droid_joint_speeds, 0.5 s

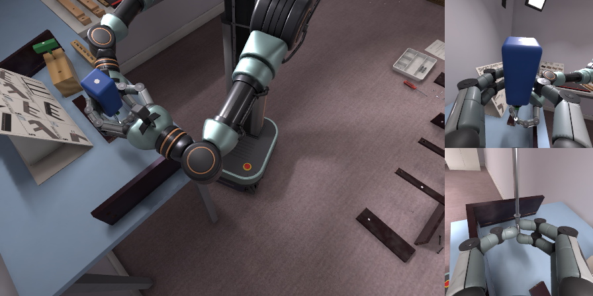R joints -14 4 97 62 -41 6, 501 -129 997, 71 56 -43, 69 -69 23, 0, tips 0 -10 130, 12 8 131, -12 3 129. L joints 30 -7 47 93 -96 -8, 523 -56 1166, -16 -97 17, -98 17 6, 35, tips 0 26 145, 12 -26 146, -12 -26 146. Torso joints 935. Base. Camera 704 302 1513, -42 -25 -87, -42 90 -6

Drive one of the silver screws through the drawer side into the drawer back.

[0.00, 0.00, 0.00, 0.00, 0.00, 0.00, 1.00, 0.000, 0.002, 0.000, 0.000, 0.000, 0.000, 0.000, 0.000, 0.000, 0.01, 0.00, -0.04, -0.01, 0.00, -0.03, 0.84, 0.000, 0.000, 0.000, 0.000, 0.000, 0.000, 0.000, 0.000, 0.000, 0.000, 0.000, 0.000, 0.000]
